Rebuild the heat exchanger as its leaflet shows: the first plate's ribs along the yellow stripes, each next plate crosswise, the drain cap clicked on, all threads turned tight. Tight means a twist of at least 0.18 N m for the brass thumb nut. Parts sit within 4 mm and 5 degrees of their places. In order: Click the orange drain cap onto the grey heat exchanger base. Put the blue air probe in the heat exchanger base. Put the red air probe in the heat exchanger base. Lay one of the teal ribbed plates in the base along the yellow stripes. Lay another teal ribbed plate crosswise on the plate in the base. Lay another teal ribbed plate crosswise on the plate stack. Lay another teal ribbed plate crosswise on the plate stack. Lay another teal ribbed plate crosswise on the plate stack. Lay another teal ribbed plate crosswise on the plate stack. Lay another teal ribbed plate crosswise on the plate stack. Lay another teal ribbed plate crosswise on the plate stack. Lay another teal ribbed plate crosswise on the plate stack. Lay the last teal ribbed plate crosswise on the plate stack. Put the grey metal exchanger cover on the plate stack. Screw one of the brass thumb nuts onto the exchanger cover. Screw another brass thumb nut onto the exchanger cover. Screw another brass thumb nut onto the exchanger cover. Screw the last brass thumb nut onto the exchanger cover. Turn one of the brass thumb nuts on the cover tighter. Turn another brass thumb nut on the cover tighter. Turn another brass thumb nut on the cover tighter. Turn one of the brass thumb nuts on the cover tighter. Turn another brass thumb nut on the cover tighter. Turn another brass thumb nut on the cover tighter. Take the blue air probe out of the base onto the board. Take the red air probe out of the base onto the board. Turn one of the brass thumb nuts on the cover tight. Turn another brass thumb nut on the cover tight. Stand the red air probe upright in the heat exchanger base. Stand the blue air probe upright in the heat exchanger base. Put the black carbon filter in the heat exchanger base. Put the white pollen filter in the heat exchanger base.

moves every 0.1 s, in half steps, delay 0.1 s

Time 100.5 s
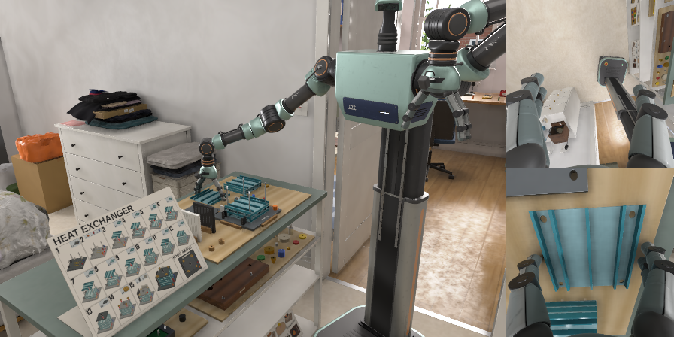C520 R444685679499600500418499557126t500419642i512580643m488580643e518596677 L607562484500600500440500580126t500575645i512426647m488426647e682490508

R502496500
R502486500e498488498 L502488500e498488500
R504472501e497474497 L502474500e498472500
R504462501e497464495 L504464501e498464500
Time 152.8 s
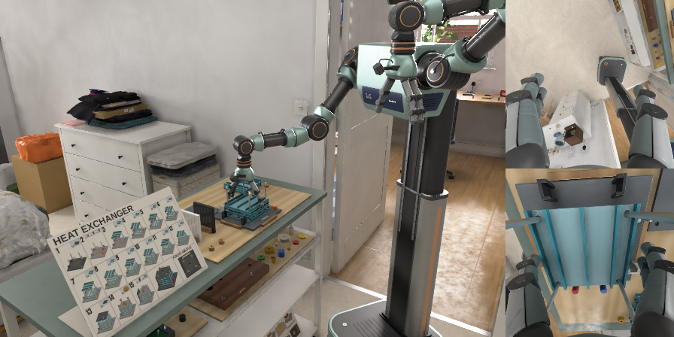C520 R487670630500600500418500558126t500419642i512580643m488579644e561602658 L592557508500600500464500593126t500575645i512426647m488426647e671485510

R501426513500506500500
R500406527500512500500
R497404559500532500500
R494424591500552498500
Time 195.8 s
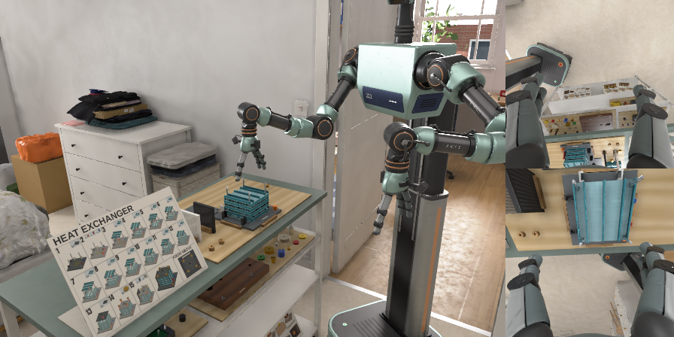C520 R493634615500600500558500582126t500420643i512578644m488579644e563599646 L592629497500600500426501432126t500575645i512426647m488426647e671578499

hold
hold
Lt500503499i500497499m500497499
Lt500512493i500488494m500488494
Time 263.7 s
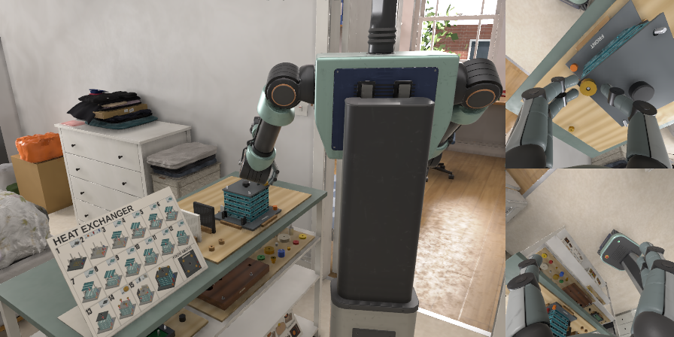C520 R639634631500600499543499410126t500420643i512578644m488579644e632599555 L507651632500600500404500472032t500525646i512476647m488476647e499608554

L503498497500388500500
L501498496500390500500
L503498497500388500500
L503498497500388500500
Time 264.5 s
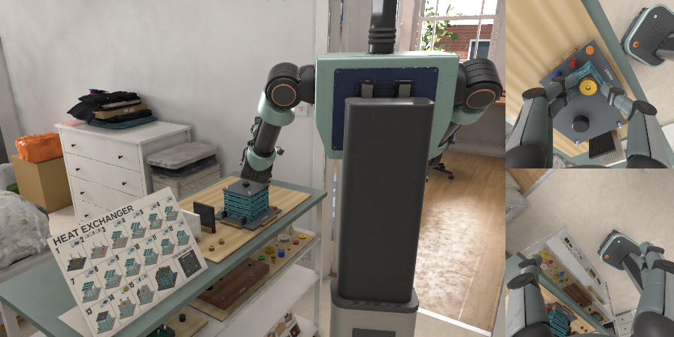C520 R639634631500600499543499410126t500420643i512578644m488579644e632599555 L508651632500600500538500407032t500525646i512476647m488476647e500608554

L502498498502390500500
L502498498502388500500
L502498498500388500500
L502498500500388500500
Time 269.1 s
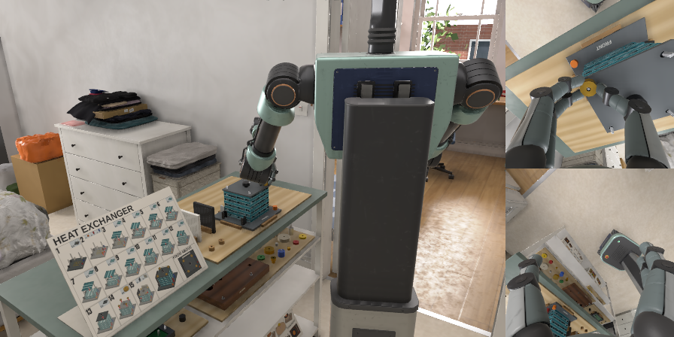C520 R639634631500600499543499410126t500420643i512578644m488579644e632599555 L507651632501600500407501464015t500517645i512485646m488485646e499608554

L502496498500612502500t500491497i500508497m500506498
L502496498500612502500i500509497
L502498498500612500500t500489496m500507498
L502498498500610500500t500491496i500508497m500505498
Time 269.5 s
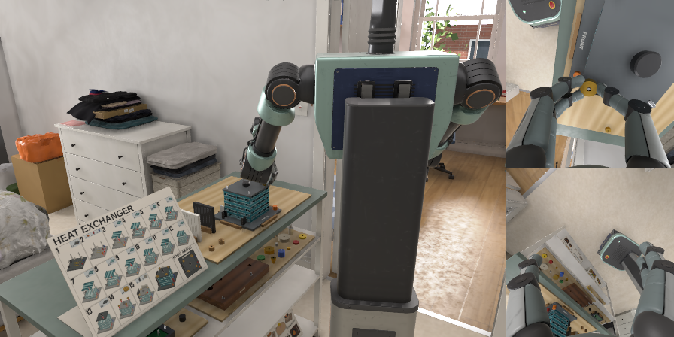C520 R639634631500600499543499410126t500420643i512578644m488579644e632599555 L507651633500600500411500545015t500517645i512485646m488485646e500608554

L502496498502614500500
L502498498502614500500
L502498498500604500500
L503496497500564500500
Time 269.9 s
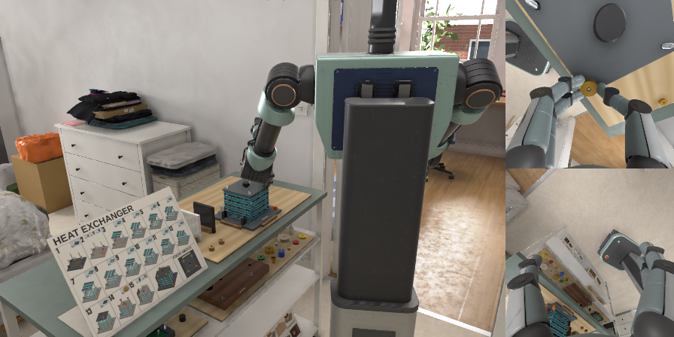C520 R639634631500600499543499410126t500420643i512578644m488579644e632599555 L508651633500600500473500596015t500517645i512485646m488485646e500608554

L503496497500524500500
Lt500490497i500509497
Lt500488496i500510496m500507498
Lt500487495i500511496m500508498
Lt500486494m500508497
Lt500493498i500506498m500504499
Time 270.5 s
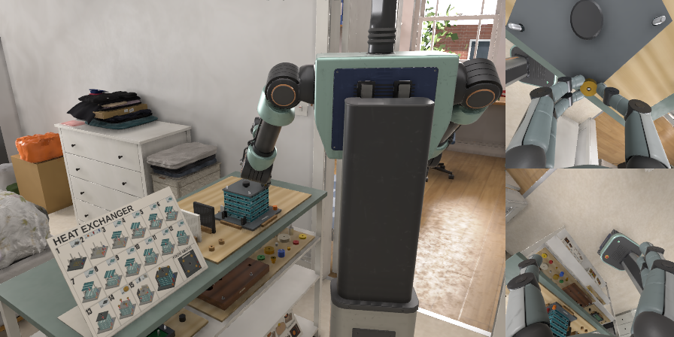C520 R639634631500600499543499410126t500420643i512578644m488579644e632599555 L508651633500600500492500600017t500519645i512484647m488485646e500608554

Lt500501500i500500501m500500499
Lt500502500i500498500m500498500
Lt500503500i500497500m500497500
Lt500503500i500496499m500496500
Lt500507500i500491500m500492500
L500498498t500505500
Lt500504500i500495500m500494500
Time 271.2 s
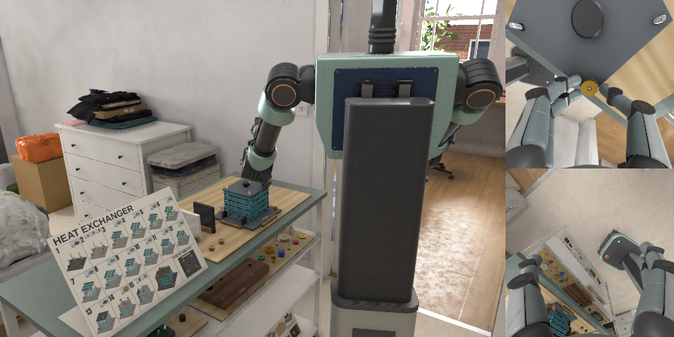C520 R639634631500600499543499410126t500420643i512578644m488579644e632599555 L508651633500600500492500600029t500524645i512478647m488479646e500608554

L500498498
hold
L500492498
L500480498
L493458494500490500500
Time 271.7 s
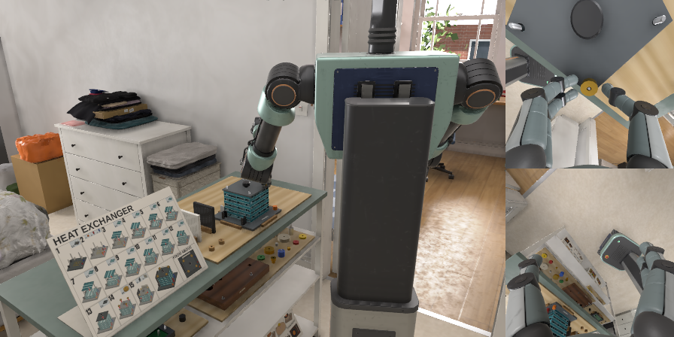C520 R639634631500600499543499410126t500420643i512578644m488579644e632599555 L508651633500600500492500600035t500526645i512475646m488475646e500608555

L480432489500470500500
L457434482500446500500
L432464473500426500500
L421494468500414500500
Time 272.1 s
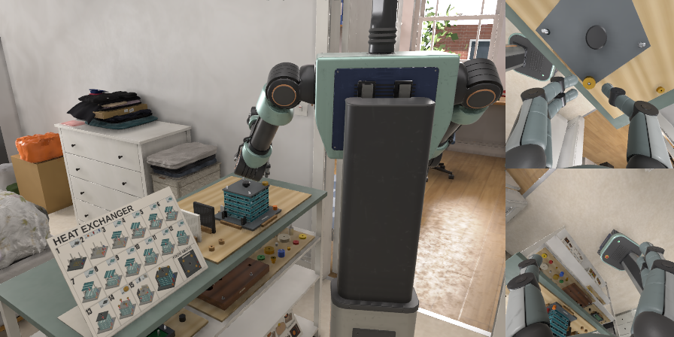C520 R639634631500600499543499410126t500420643i512578644m488579644e632599555 L503639631500600500470500595035t500526645i512475646m488475646e493605555

L419506470500410500500
L422512473500408500500
L428514474500410500500
L430512472500410500500
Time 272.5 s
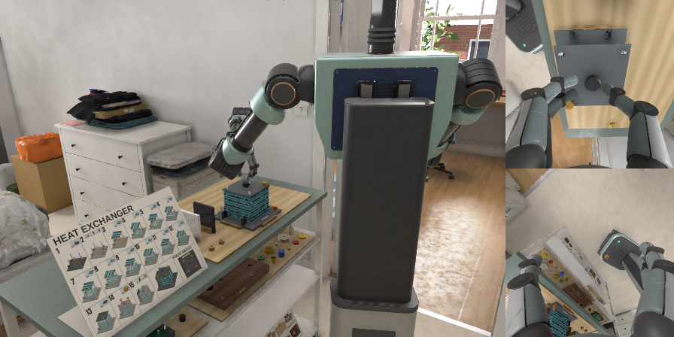C520 R639634630500600499543499410126t500420643i512578644m488579644e632599555 L485640625500600500418500557035t500526645i512475646m488475646e475599548

L428512472500406500500
L430510472500410498500
L430512472500408500500
L430512472500408500500
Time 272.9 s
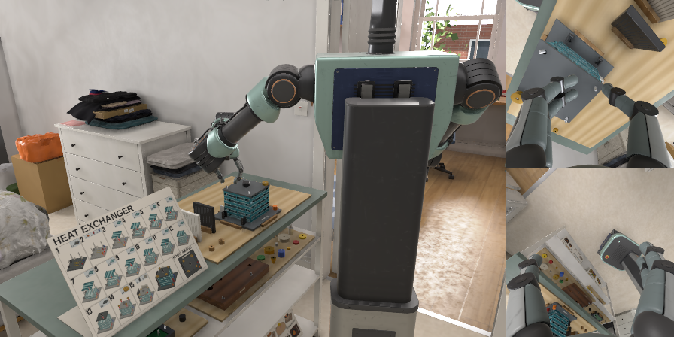C520 R639634631500600499543499410126t500420643i512578644m488579644e632599555 L470644620500600500400500492035t500526645i512475646m488475646e462590540

L432512475500410500500
L434510475500408500500
L434510473502410500500
L430512472502408500500
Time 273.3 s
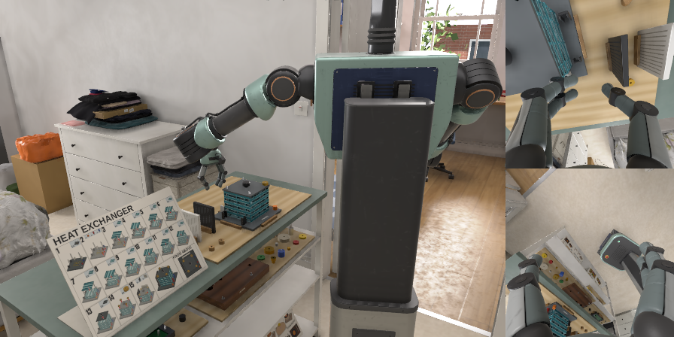C520 R639634631500600499543499410126t500420643i512578644m488579644e632599555 L454647615500600500428500430035t500526645i512475646m488475646e453580535

L430512472500408500500
L432516473500410500500
L432524473500410500500
L434534473500410500500
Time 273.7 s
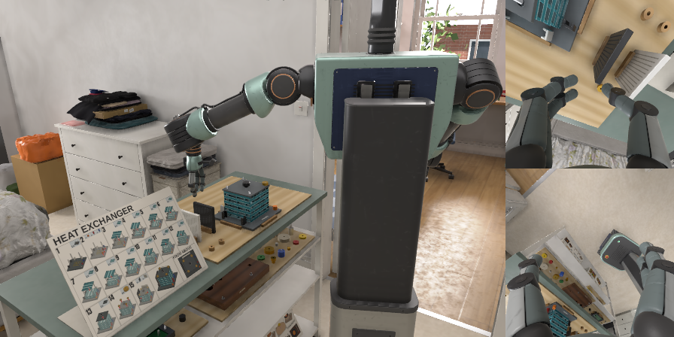C520 R639634631500600499543499410126t500420643i512578644m488579644e632599555 L439651609500600500490500401035t500526645i512475646m488475646e448572532

L438546474500408500500
L449558479500412502500
L459574483500410502500
L472578488500426500500
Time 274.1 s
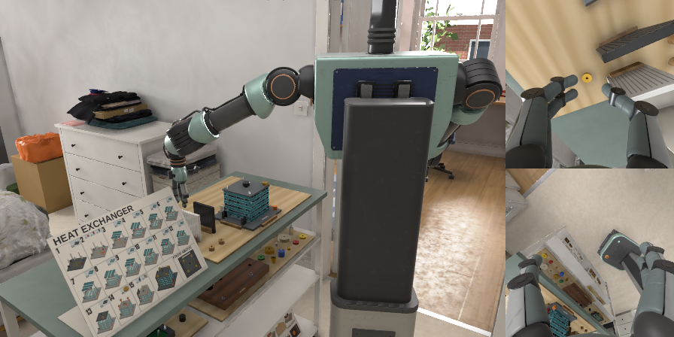C520 R639634631500600499543499410126t500420643i512578644m488579644e633599555 L425661605500600500554500416035t500526645i512475646m488475646e451577533

L485572493500458500500
L497552495502482502500
L503524497502494502500
hold
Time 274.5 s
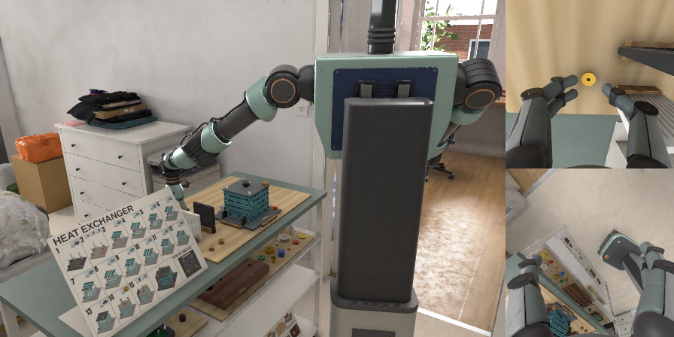C520 R639634631500600499543499410126t500420643i512578644m488579644e633599555 L421676603501600500581499442035t500526645i512475646m488475646e459587540

hold
hold
hold
L502510500
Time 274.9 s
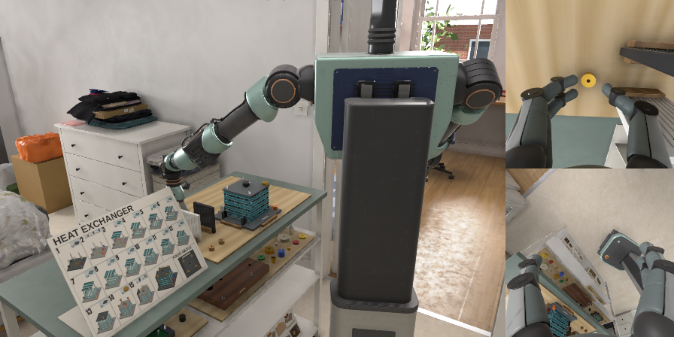C520 R639634630500600499543499410126t500420643i512578644m488579644e632599555 L420677603500600501582500443035t500526645i512475646m488475646e460587540

L502526500
L502528498
L503522497500500502500
L503512497
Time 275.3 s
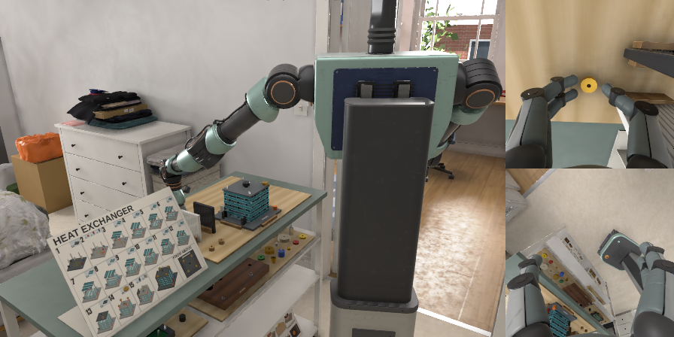C520 R639634631500600499543499410126t500420643i512578644m488579644e632599555 L420682603500600500582500443035t500526645i512475646m488475646e463589545

hold
hold
hold
Lt500496500i500504500m500503500
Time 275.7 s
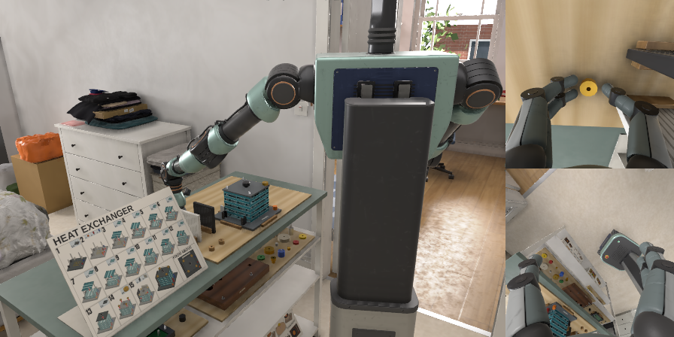C520 R639634630500600499543499410126t500420643i512578644m488579644e632599555 L420684603500600500582500443035t500527645i512475646m488475646e464589546

Lt500490500i500510500m500510500
Lt500497499i500502500m500501500
Lt500493498i500504499m500504499
Lt500493498i500505499m500505499
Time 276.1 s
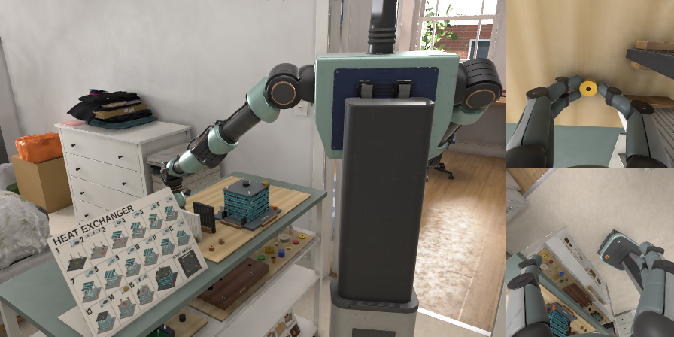C520 R639634631500600499543499410126t500420643i512578644m488579644e632599555 L420684603500600500582500443024t500521645i512480646m488479646e464589546

Li500505499
hold
Li500504499
L503492497t500496499i500505499
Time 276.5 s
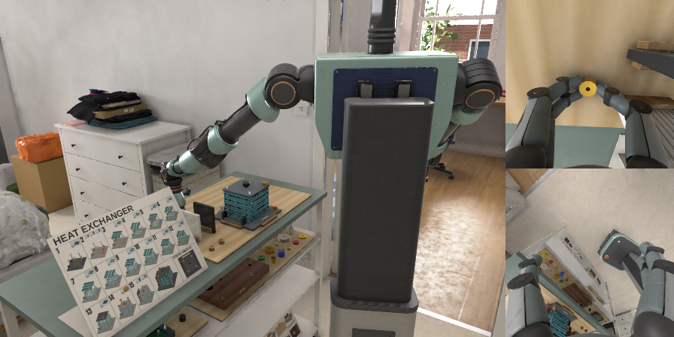C520 R639634631500600499543499410126t500420643i512578644m488579644e632599555 L420684603500600500582500443017t500517644i512482646m488483646e464589546

L500464498
L500430498500498500500
L505400497498482500500i500504499
L514386501498464500500t500497499i500503499
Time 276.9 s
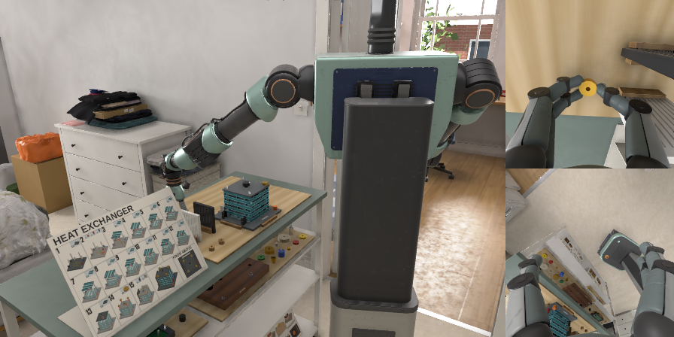C520 R639634631500600499543499410126t500420643i512578644m488579644e632599555 L420675603500600500583500444017t500517644i512483646m488483646e460587541

L529390508498446500500t500496499i500504499
L544404514498430500500
L559422521498422502500
L572440528496422501500t500495499i500505499m500503500
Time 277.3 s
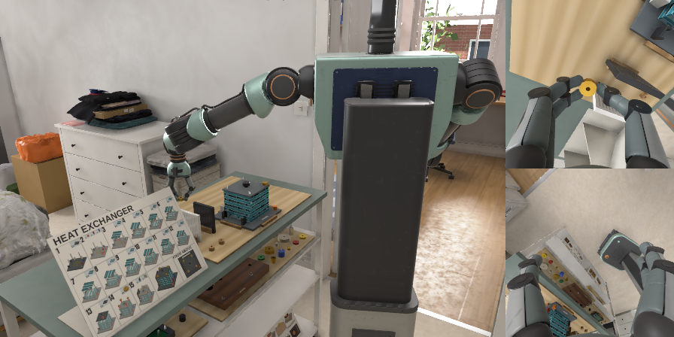C520 R639634630500600499543499410126t500420643i512578644m488579644e633599555 L427653606499600498599501485017t500517645i512483646m488483646e449573533

L581458532500420500500m500503499
L587470534502416500500
L591478534504416501500t500495498i500506498m500504499
L592484537504416501500
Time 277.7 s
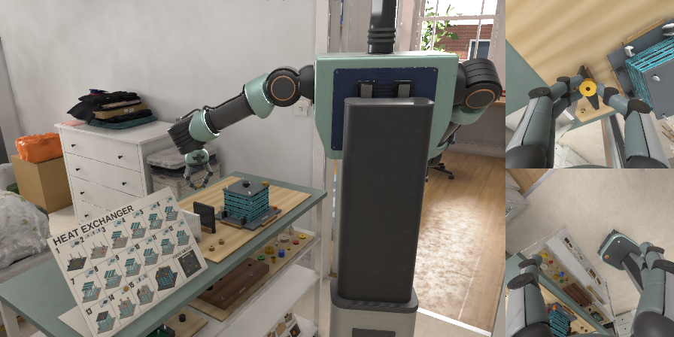C520 R639634631500600499543499410126t500420643i512578644m488579644e633599555 L445645614500600497589501545017t500517645i512483647m488483646e450575535

L596488538502416500500
L600490540502418500500
L587502534502432500500
L559518521502452500500
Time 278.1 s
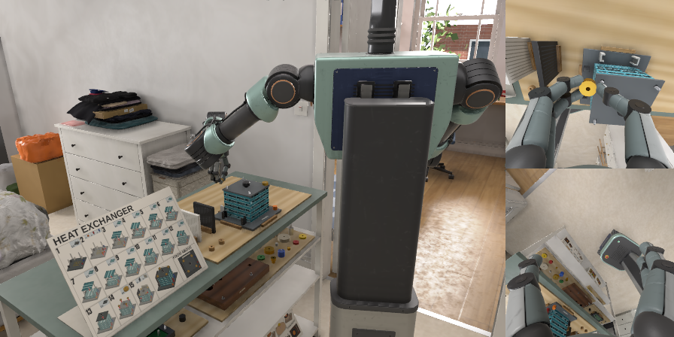C520 R639634631500600499543499410126t500420643i512578644m488579644e632599555 L466643623500600500548500588016t500517645i512483646m488483646e461588542

L533520509500472500500t500496499i500504499m500502500
hold
hold
hold
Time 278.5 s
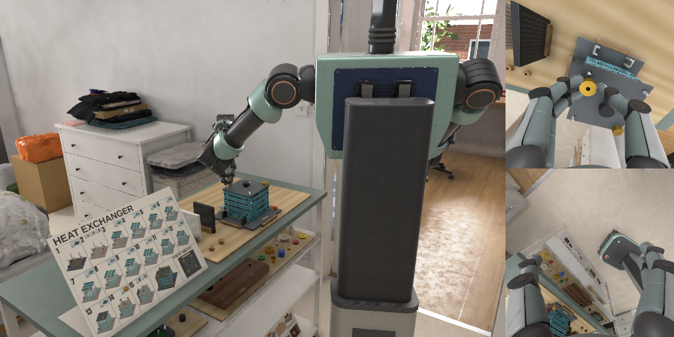C520 R639634631500600499543499410126t500420643i512578644m488579644e632599555 L472646625500600499532501595017t500517645i512483647m488483647e469594546

hold
L500498498
L498500500
L494500501
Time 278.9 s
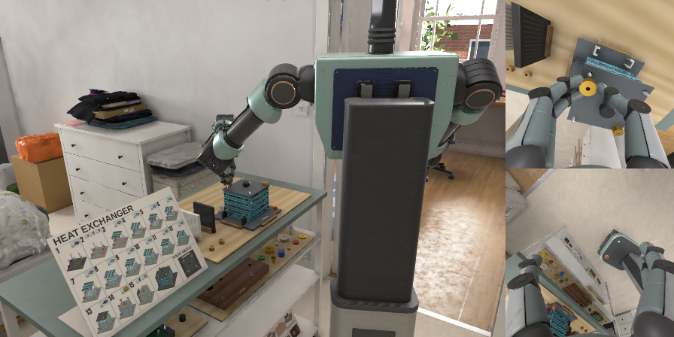C520 R639634631500600499543499410126t500420643i512578644m488579644e632599555 L471646625500600499532501595017t500517645i512483647m488483647e469594546

L492500500
L492498500
L494498501
L498500500
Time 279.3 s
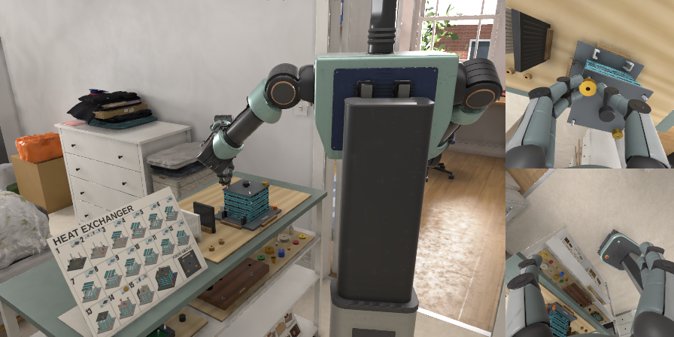C520 R639634631500600499543499410126t500420643i512578644m488579644e632599555 L469647626500600499533500595017t500517645i512483647m488483647e468594546

L500502498
L501504496
L501504496
L503504497
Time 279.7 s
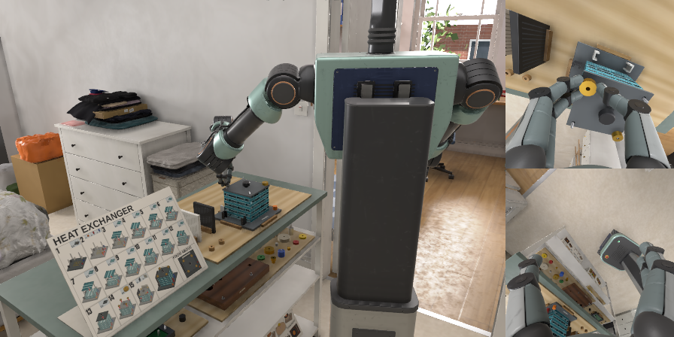C520 R639634631500600499543499410126t500420643i512578644m488579644e632599555 L469648626500600499532500595017t500517645i512483647m488483647e469594547

L502502498
L502500498
hold
L501498496
hold
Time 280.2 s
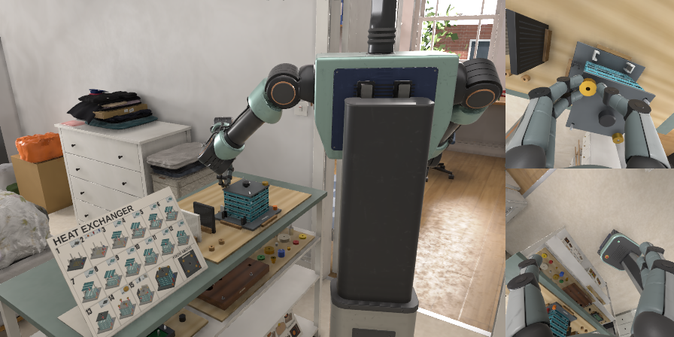C520 R639634631500600499543499410126t500420643i512578644m488579644e632599555 L469649626500600499532500595017t500517645i512483647m488483647e469595547

hold
L502500498
L502506498
L503508497
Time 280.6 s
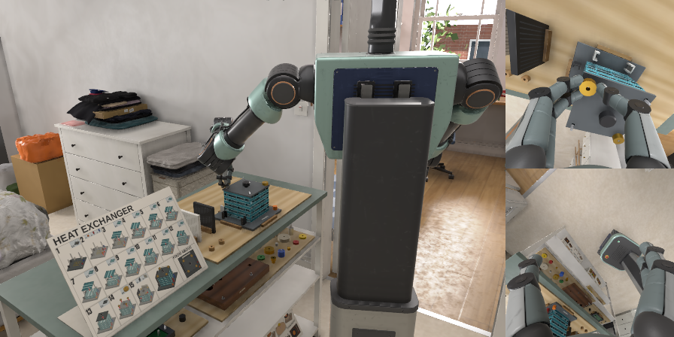C520 R639634631500600499543499410126t500420643i512578644m488579644e632599555 L469650626500600499532500595017t500517645i512483647m488483647e470595547

L501506496
L501502496502532500500
L503500497502578500500
L503500497500604500500t500495498m500504498
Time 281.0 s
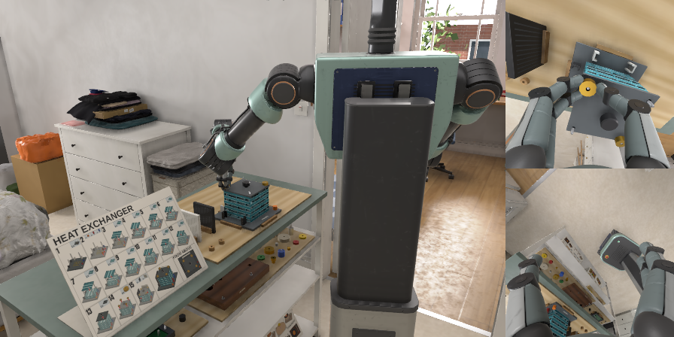C520 R639634631500600499543499410126t500420643i512578644m488579644e632599555 L469651626500600500541500591017t500517645i512483647m488483647e470595546

L503500497500610502500i500505498
L503500495500610502500t500494498
L501498494500610500500
L501498496500608500500
